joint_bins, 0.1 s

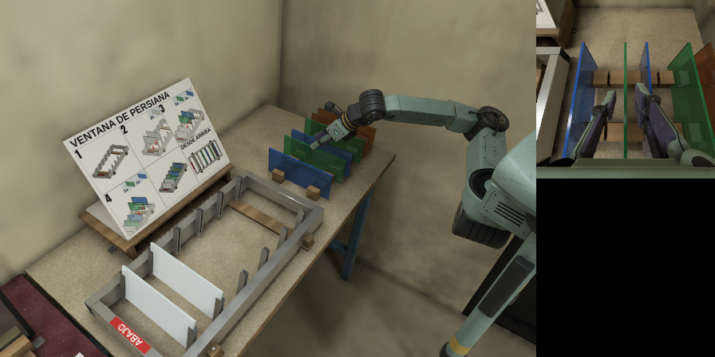R joints 65 95 -74 123 -103 74 46, 759 14 140, 59 16 -79, 26 -97 0, 30. Torso joints 619. Camera 67 791 890, 58 -47 -67, -62 -78 2

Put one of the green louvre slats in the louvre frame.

126 125 122 127 122 125 129 64 128
